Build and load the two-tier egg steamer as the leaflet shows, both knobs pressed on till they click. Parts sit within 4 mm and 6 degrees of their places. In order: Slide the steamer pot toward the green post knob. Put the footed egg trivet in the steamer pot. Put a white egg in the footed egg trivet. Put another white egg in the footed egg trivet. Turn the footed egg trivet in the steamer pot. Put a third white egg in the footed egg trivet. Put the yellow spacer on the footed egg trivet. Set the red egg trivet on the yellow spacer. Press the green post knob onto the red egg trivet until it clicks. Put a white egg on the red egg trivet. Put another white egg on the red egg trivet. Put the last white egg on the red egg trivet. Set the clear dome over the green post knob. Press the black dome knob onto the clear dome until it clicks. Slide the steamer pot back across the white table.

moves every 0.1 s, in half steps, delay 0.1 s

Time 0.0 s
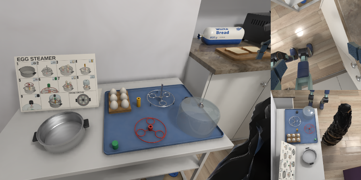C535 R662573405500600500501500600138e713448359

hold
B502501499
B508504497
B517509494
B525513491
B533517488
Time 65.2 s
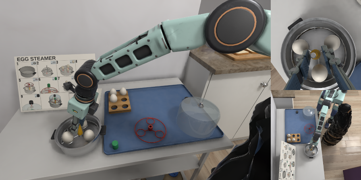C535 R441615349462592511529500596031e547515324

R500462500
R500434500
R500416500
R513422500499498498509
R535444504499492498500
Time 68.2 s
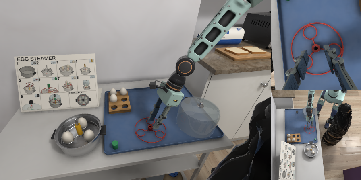C535 R522623361466593490472500596040e597484364

R485532496
hold
hold
hold
R500500500500500500476
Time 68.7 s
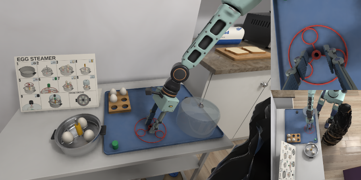C535 R519628360465593490471500596040e591489364

hold
hold
hold
hold
hold
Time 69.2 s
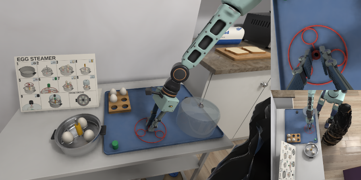C535 R519628360465593490471500596020e591489364

R500500500500500500494
hold
hold
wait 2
R497472499500502500500
R490442498500504500500
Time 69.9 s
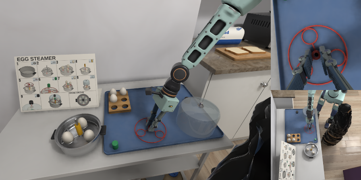C535 R519628360466593489472500596020e591489364

R470422492500510500500
R448416487500516500500
R425420481500522500500
R414432480500526500500
R407446479500528500500
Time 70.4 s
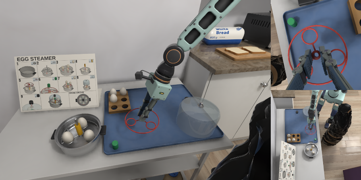C535 R506607357464593494485500599020e590476354

R399452481501530502500
R397458481501532502500e438502438
R398464483501530502500
R396466484501530502500
R394468485501532502500
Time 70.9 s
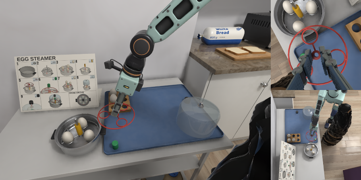C535 R479596352464593504513501599020e574475337

R393472488501532502500
R394476489501532502500
R396482493503532501500
R398486494503530501500
R417500496501524502500
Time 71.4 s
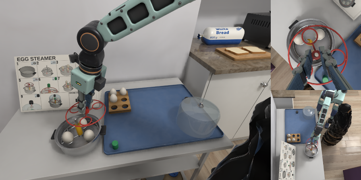C535 R451590350468594515542500591020e555490323

R440512499502516504500
R468512502502508504500
R487504501
hold
hold
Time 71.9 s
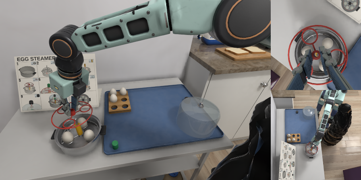C535 R440592349469593518551500586020e546509318

hold
hold
R504516498
R505534497
R504534498
R500522500
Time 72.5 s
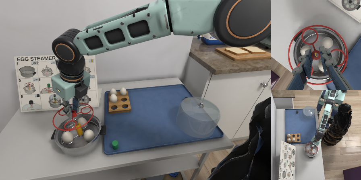C535 R440595349469593518551500586020e546509318

R502516499
R500516500
hold
hold
hold
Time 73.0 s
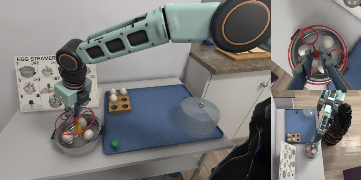C535 R440600349469593518551500586020e545512318

hold
R500510500
R500520500
R500526500
R500526500
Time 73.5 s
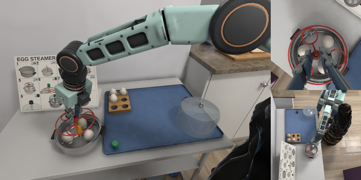C535 R440602349469593518551500586020e545513318

R500524500
R499518498
R500510500
hold
hold
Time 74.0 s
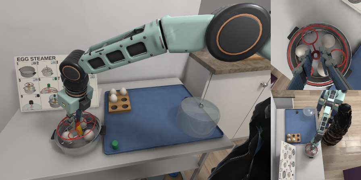C535 R440607349469593518551500586020e544516318

R500504500502502499512
hold
R499502498500500500500
R500498500
R500484500
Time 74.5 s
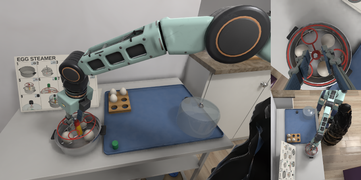C535 R441608349469593519552500586032e544516318

R500458500
R506438495
R518434487500496500500
R537452474500492500514
R560482463500490500500
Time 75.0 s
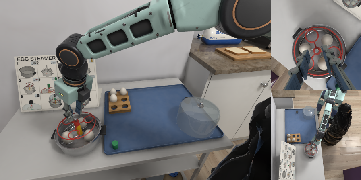C535 R443595347468593519550500587032e547506317

R579508457500488500500
R592524460501486502500e546414499
R598536468500486500500
R601546476500486500500
R596554484500486500500
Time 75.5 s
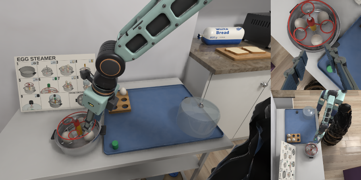C535 R466599337464592515539500592046e558481316

R589564492499486498500
R574568499499490498500
R547564501499494498500
R522548499499496498500
R508526503
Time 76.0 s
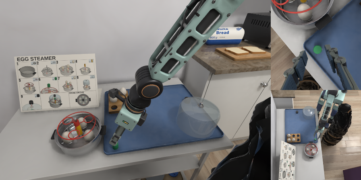C535 R484615335463592512531500595046e561478316

hold
hold
hold
R496516500
R492532502
R488542503
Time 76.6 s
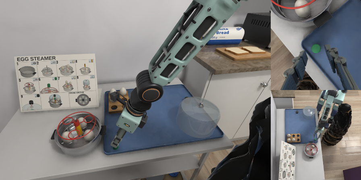C535 R484618336463592511530500595046e559481317

R486544504
R486536504
R488528503
R492514502
hold
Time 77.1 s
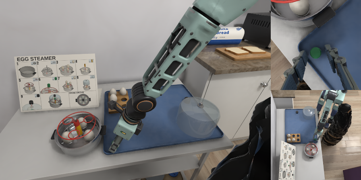C535 R481627337463592511530500595046e554489318

R498508501502500499468
R499508503
hold
hold
R503510507502502499500
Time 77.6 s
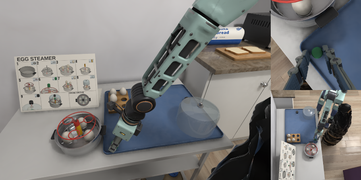C535 R480627336463592511529501596028e554489318

hold
hold
hold
hold
hold
R505484506
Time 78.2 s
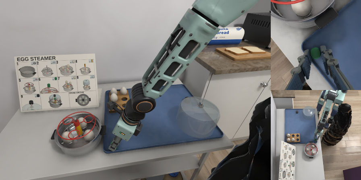C535 R480627336462592511530501595024e554489318

R503454505
R492422502
R483402501
R469400505
R455408507
